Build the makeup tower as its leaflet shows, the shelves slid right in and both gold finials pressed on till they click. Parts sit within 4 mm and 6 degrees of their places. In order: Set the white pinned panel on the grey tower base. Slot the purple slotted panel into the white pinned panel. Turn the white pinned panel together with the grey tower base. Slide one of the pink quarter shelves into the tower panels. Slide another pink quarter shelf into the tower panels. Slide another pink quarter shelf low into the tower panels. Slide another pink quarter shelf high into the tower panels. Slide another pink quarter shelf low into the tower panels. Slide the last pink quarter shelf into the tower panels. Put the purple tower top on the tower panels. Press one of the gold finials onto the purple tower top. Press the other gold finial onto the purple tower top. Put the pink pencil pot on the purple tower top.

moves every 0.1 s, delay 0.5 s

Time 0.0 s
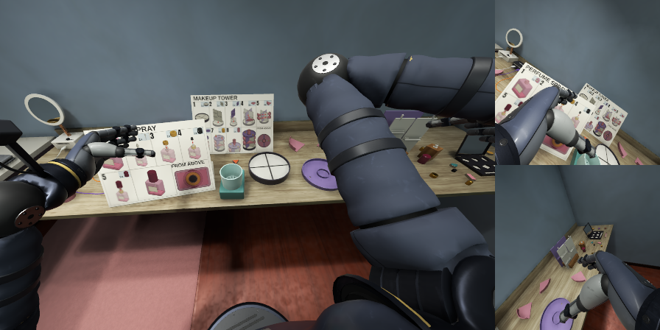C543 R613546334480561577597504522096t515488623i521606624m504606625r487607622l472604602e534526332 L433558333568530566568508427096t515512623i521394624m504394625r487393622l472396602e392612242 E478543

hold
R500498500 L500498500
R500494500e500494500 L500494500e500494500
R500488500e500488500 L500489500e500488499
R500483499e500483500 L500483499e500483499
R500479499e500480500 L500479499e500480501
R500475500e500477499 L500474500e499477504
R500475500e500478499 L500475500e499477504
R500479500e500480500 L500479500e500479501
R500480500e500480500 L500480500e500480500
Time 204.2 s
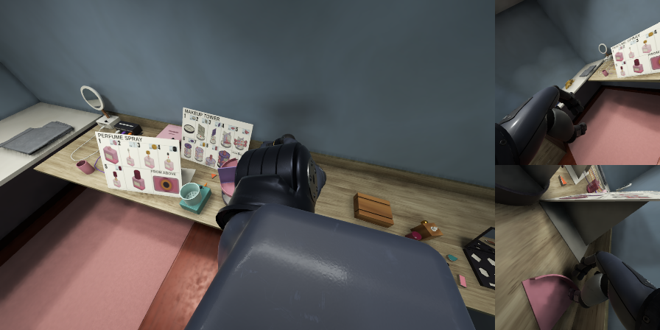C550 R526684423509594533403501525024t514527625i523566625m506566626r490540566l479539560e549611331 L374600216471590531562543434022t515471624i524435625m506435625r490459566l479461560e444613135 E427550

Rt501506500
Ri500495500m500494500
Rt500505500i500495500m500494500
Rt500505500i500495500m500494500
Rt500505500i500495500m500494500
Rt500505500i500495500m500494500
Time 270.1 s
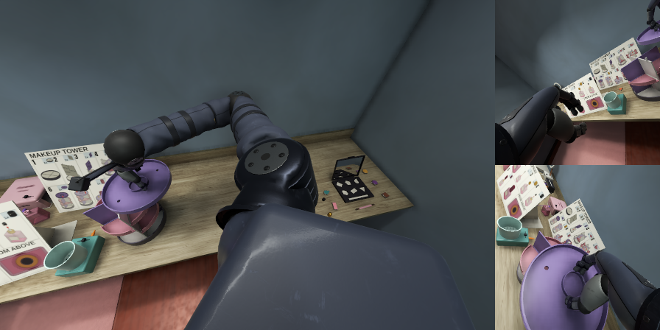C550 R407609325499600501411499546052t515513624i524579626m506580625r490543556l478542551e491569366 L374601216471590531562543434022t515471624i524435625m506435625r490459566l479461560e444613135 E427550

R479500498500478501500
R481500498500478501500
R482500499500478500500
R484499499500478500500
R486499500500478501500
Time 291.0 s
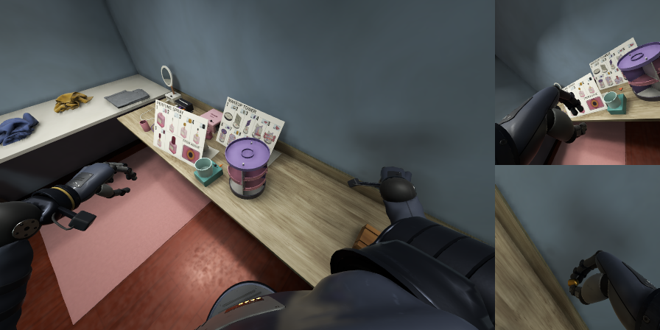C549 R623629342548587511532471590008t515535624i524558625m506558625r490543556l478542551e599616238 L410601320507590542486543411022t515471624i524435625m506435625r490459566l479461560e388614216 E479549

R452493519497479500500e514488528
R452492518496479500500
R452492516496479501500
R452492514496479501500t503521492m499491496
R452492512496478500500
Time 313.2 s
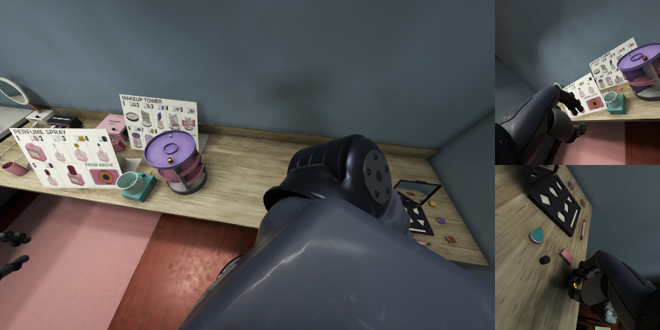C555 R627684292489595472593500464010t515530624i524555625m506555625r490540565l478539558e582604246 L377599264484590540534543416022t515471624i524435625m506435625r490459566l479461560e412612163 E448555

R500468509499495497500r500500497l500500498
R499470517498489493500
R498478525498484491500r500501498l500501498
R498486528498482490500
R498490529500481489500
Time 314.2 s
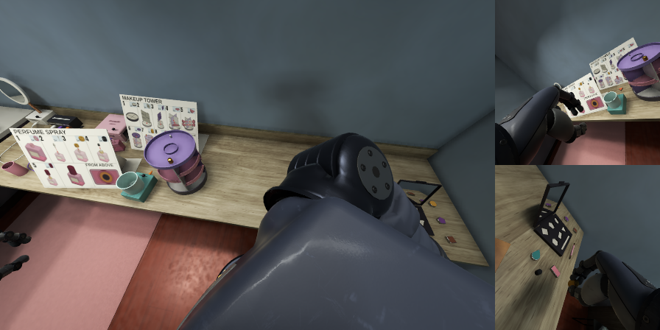C555 R627661304511594469598485489007t516533624i524556625m505555625r490540558l479541552e589595244 L377599264484590539534543416022t515471624i524435625m506435625r490459566l479461560e412612163 E448555

R484489540500479495500e512493517
R481488541499479496500e507499516
R478488543498478497500t500520493m500490496r500501499l500500499e497511511
R475488544498478498500e489521508
R471488542498479498500e490520510
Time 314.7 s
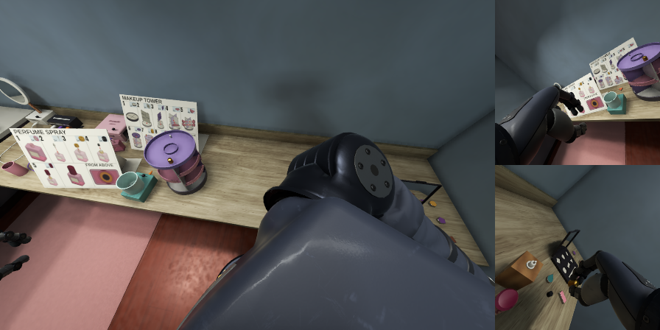C555 R624655322538590480591467526007t516533624i524556625m505555625r490542557l478542552e595592250 L377599264484590540534543416022t515471624i524435625m506435625r490459566l479461560e412612163 E448555

R468488540499479498500e489520511
R465488539499479498500e487522511
R463488536499480498500e493515516
R461489533499481498500e502504521
R458490531499482498500e506499525
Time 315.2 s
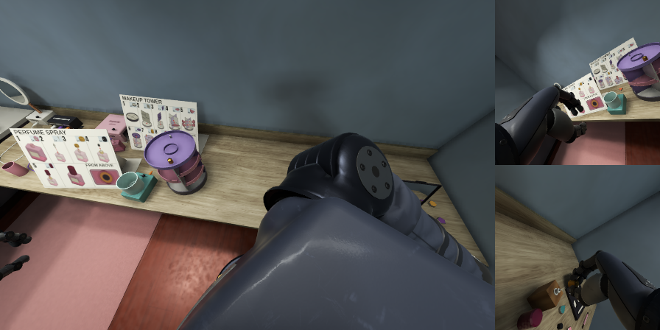C555 R612648346549587495571464561008t515533624i524556625m505556626r490543556l478542551e593598258 L377599264484590540534543416022t515471624i524435625m506435625r490459566l479461560e412612163 E448555

R457491529499482499500e506499527
R456490528499482499500e505499527
R454490525499482499500e503499528
R453490522499482499500e502498529
R452490519499482499500e502497529
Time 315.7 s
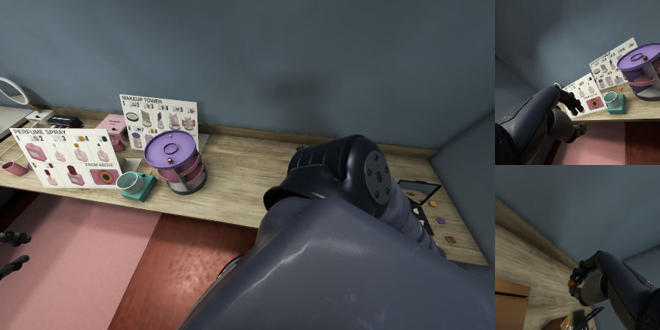C555 R592642367552585512541463583008t515533624i524556625m506556626r490543556l478542551e592604268 L377599264484590540534543416022t515471624i524435625m506435625r490459566l479461560e412612163 E448555

R451489517499482499500e500497530
R450490513498482499500e498497530
R449490510498482499500e497497530
R448490507498483500500e496496531
R448490505498483500500
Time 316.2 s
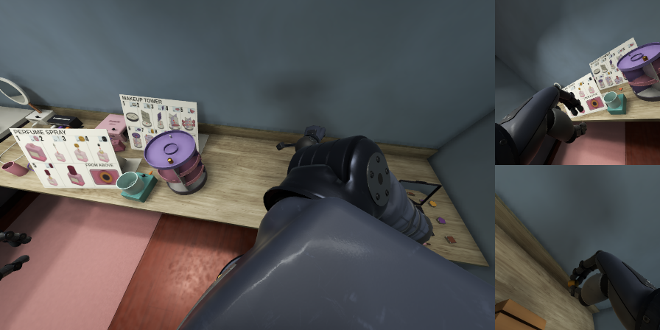C555 R567636381548584527510464593008t515533624i524556625m506556626r490543556l478542551e593603284 L377599264484590539534543416022t515471624i524435625m506435625r490459566l479461560e412612163 E448555

R448490503498482499500
R448489501498482499500
R448489498498481499500e491491534
R449489494497481498500e491488535
R449489491496480498500e489488533
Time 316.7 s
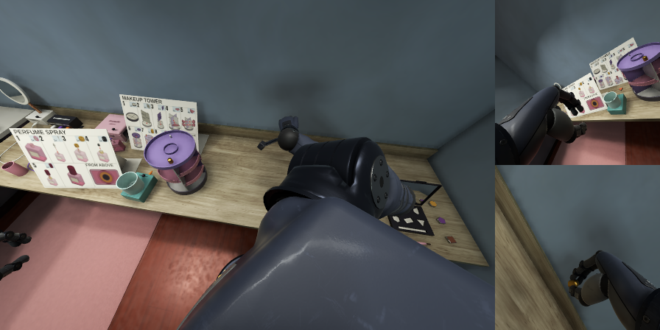C555 R538630388539584539478468592008t515533624i524556625m506556626r490543556l478542551e591601301 L377599264484590539534543416022t515471624i524435625m506435625r490459566l479461560e412612163 E448555

R450488488496479498500e487487532
R451488484496479498500e485486532
R452488481496479498500e481487531
R453488479496479497500e480488530
R454488478496479497500
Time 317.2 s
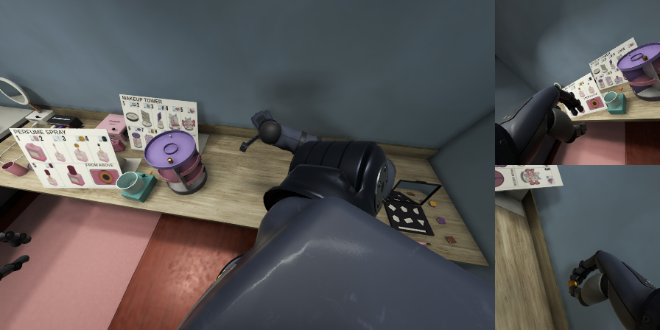C555 R509625387527584546446473580008t515533624i524556625m506556626r490543556l478542551e585597320 L377599264484590539534543416022t515471624i524435625m506435625r490459566l479461560e412612163 E448555

R456487477496478497500
R458487476496478497500
R461487476496478497500
R462488476496478497500
R464488475497478497500
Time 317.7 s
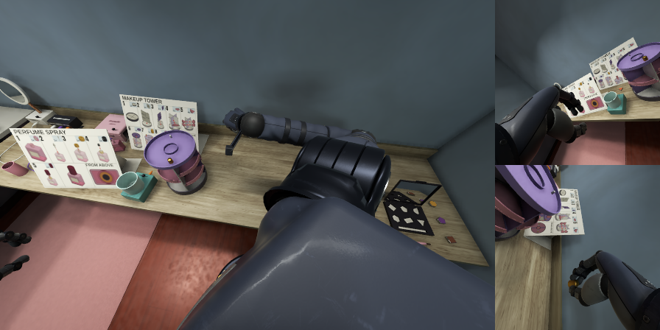C555 R482618377513587548418482554008t515533624i524556625m506556626r490543556l478542551e574590337 L377599264484590539534543416022t515471624i524435625m506435625r490459566l479461560e412612163 E448555

R466487475497478498500
R467487475498477498500
R468487476498477498500
R468488477499478498500
R469488479499478499500
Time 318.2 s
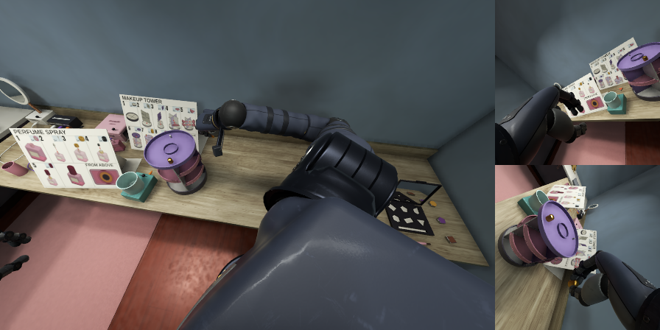C555 R458611363499589545401492513008t515533624i524556625m506556626r490543556l478542551e559591346 L377599264484590539534543416022t515471624i524435625m506435625r490459566l479461560e412612163 E448555

R470487480499478500500t500519493i498489495m500489494
R471487481500478500500
R471488481500478500500
R472488483500478501500
R475489485500481501500
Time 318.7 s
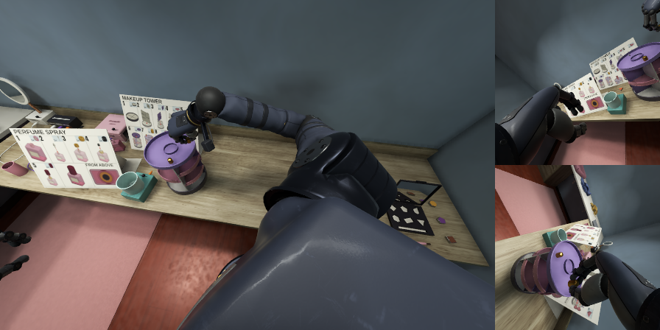C555 R442605351487590541403497476008t515533624i524556625m506556626r490543556l478542551e541593350 L377599264484590539534543416022t515471624i524435625m506435625r490459566l479461560e412612163 E448555

R480491488500484501500
R486493491500488501500
R492496495500493500500
R497498498500497500500
R499499499
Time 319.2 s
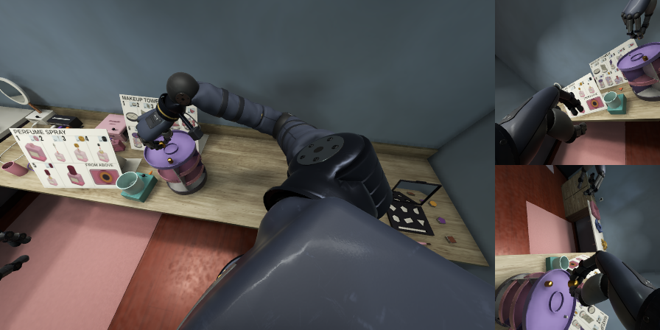C555 R425598340471590532421497438007t514533624i524554625m506555625r490543556l478542551e524591352 L377599264484590539534543416022t515471624i524435625m506435625r490459566l479461560e412612163 E448555

hold
hold
B500500501
B500500508
Rt502520493i497490497 B500500521
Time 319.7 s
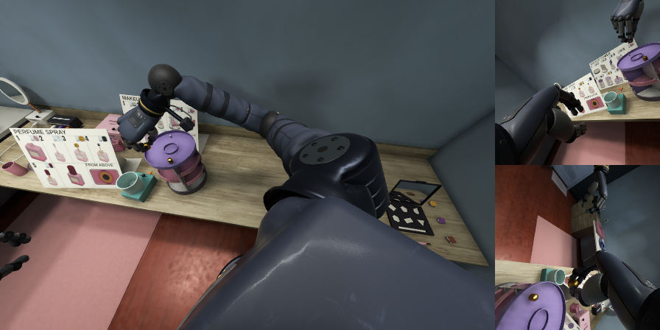C555 R420596337466590527432497427007t514533624i524554625m506555625r490543556l478542551e518590352 L377599264484590539534543416022t515471624i524435625m506435625r490459566l479461560e412612163 E448555

B500500536
R498500498 L499500498 B500500550
L499500497 B500500560
B500500567
R500499499 L500500499 B500500570
B500500571
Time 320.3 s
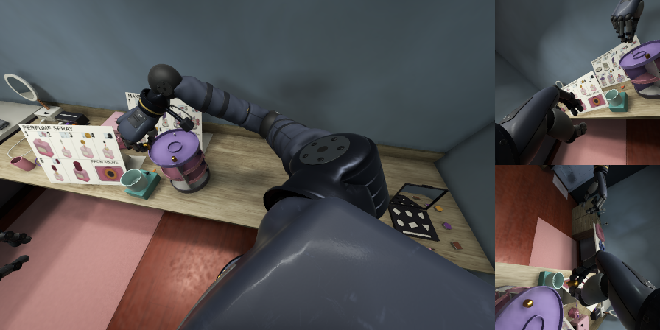C555 R419596337466590527432496427008t515533624i524555626m506555625r490543556l478542551e518590351 L377599264484591539534542416022t515471624i524435625m506435625r490459566l479461560e412612162 E448555

B500500568
B500500562
B500500552
B500500540
B500500526
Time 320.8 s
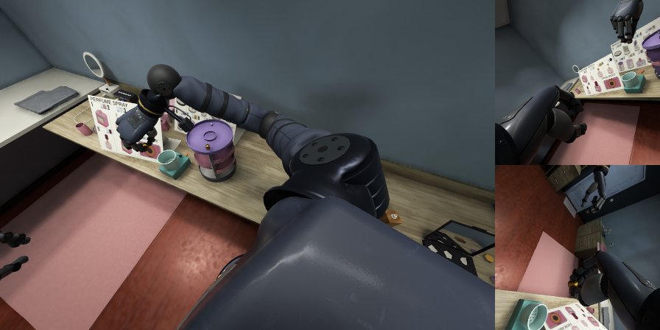C555 R419596336466590527432497427008t515533624i524555626m506555625r490543556l478542551e518590352 L377599263484590540534543416022t515471624i524435625m506435625r490459566l479461560e412612162 E448555

R502500502 L501499502 B501500511
B504500501
R501500502 L501500502 B509500499
B516500499
B524500500
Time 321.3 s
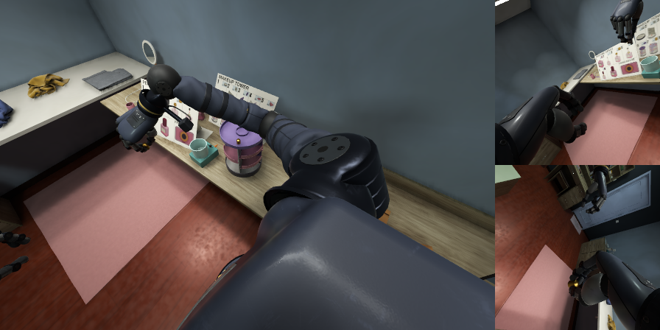C555 R419596337467590528432497427008t515533624i524555626m506555625r490543556l478542551e518590352 L377599264484590540534543416022t515471624i524435625m506435625r490459566l479461560e412612163 E448555

B531500500
B538500501
B544500501
B549500501
B554500501
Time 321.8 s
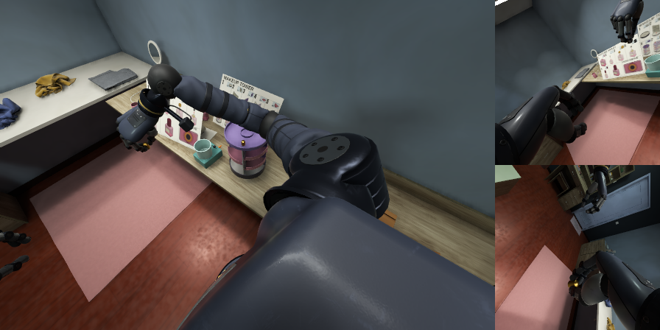C555 R419595337466590528432497427008t515533624i524555626m506555625r490543556l478542551e517590352 L377598264484590540534543416022t515471624i524435625m506435625r490459566l479461560e411612163 E448555

B559500501
B563500501
R499501501 B566500500
B568500500
B570500500
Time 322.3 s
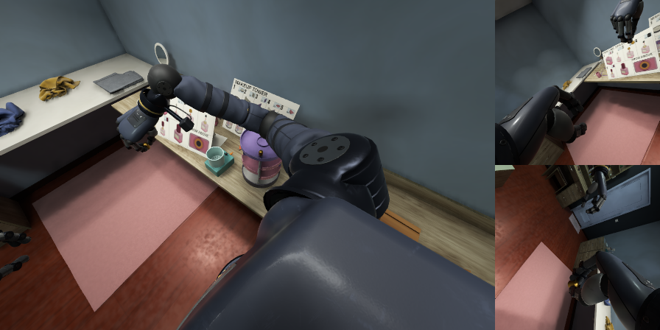C555 R419595337466590527432497427008t515533624i524555626m506555625r490543556l478542551e517590352 L377599264484590540534543416022t515471624i524435625m506435625r490459566l479461560e412612163 E448555

B571500501
B571500501
B571500501
B570500500
B567500500
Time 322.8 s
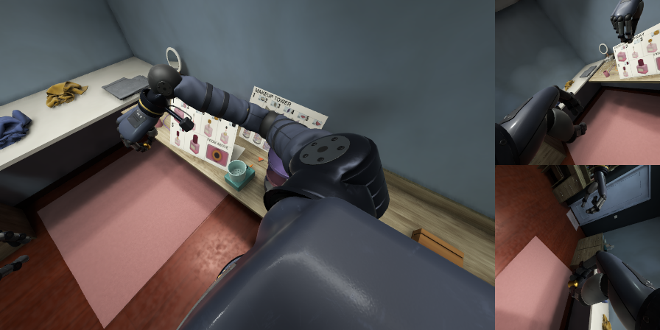C555 R419596337466590527432497427008t515533624i524555626m506555625r490543556l478542551e518590352 L377599264484590540534543416022t515471624i524435625m506435625r490459566l479461560e412612163 E448555

B564500500
B561500501
B557500501
B551500500
B546500500
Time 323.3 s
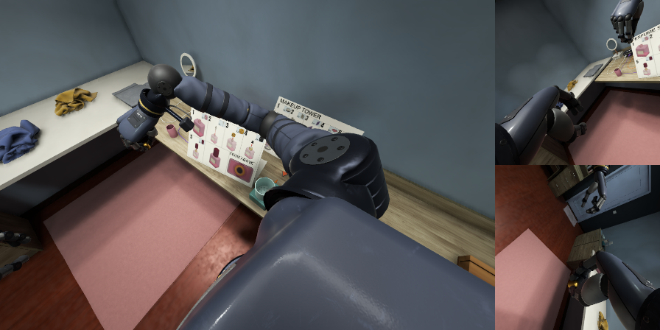C555 R420596337467590527432497427008t515533624i524555626m506555625r490543556l478542551e518590352 L377599264484591539534543416022t515471624i524435625m506435625r490459566l479461560e412612162 E448555

B541500500
B534500501
B527500500
Rt502520493i497489495m499490495 B520500500
B513500500
